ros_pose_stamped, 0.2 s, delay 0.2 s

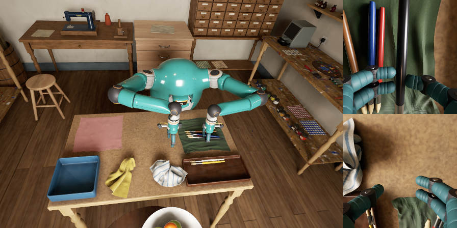R 477 -105 98, 6 0 -100, -100 1 -6, 49, tips 0 -34 145, 12 33 147, -12 32 147. L 429 119 39, 0 -2 -100, 99 -15 0, 12, tips 0 15 129, 12 -14 131, -12 -13 131. Base. Camera 1189 -264 1000, -71 14 -69, 13 99 7
right_pose: {position: {x: 0.4768, y: -0.1048, z: 0.0982}, orientation: {x: -0.703, y: 0.711, z: -0.021, w: 0.022}}
right_gripper: {position: 0.0490}
right_thumb: {thumb_x: 0.0000, thumb_y: -0.0336, thumb_z: 0.1452}
right_index: {index_x: 0.0115, index_y: 0.0325, index_z: 0.1466}
right_middle: {middle_x: -0.0115, middle_y: 0.0325, middle_z: 0.1465}
left_pose: {position: {x: 0.4290, y: 0.1191, z: 0.0393}, orientation: {x: 0.759, y: 0.651, z: -0.004, w: 0.006}}
left_gripper: {position: 0.0115}
left_thumb: {thumb_x: 0.0000, thumb_y: 0.0151, thumb_z: 0.1292}
left_index: {index_x: 0.0115, index_y: -0.0137, index_z: 0.1305}
left_middle: {middle_x: -0.0115, middle_y: -0.0134, middle_z: 0.1305}
base: {forward: 0.0000, left: 0.0000, turn_left: 0.000}

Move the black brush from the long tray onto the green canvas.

right_pose: {position: {x: 0.4769, y: -0.1049, z: 0.0983}, orientation: {x: -0.703, y: 0.711, z: -0.021, w: 0.022}}
right_gripper: {position: 0.0493}
right_thumb: {thumb_x: 0.0000, thumb_y: -0.0334, thumb_z: 0.1452}
right_index: {index_x: 0.0115, index_y: 0.0323, index_z: 0.1466}
right_middle: {middle_x: -0.0115, middle_y: 0.0320, middle_z: 0.1465}
left_pose: {position: {x: 0.4146, y: 0.1213, z: 0.0229}, orientation: {x: 0.761, y: 0.648, z: -0.005, w: 0.006}}
left_gripper: {position: 0.0000}
left_thumb: {thumb_x: 0.0000, thumb_y: 0.0129, thumb_z: 0.1276}
left_index: {index_x: 0.0115, index_y: -0.0116, index_z: 0.1297}
left_middle: {middle_x: -0.0115, middle_y: -0.0120, middle_z: 0.1295}
